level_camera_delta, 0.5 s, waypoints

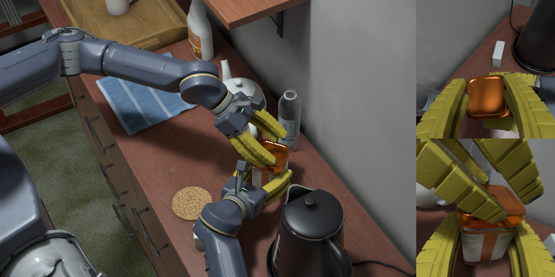R 67 1220 933, 52 26 81, 84 0 -54, 73. L 76 1146 933, 67 68 -28, -39 1 -92, 59. Camera 1279, -5 76 65, 100 7 0

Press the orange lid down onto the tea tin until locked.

R500500500501500500536 L493475502500500502540
